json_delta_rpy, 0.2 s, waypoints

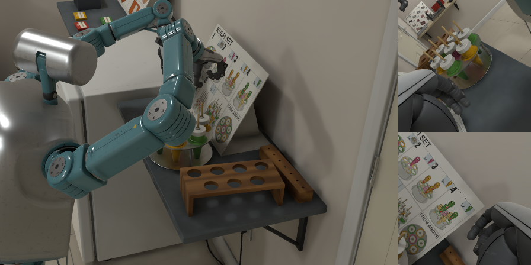R 585 -123 282, 10 2 -100, 99 13 10, 28, tips 16 17 107, 16 77 108, 7 43 74. L 630 246 133, 0 0 -100, 18 98 0, 54, tips 15 -12 124, 22 -81 125, 4 -81 125. Base. Camera -169 -1404 1055, 42 74 -53, 88 -48 3

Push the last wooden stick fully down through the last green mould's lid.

{"done": true}
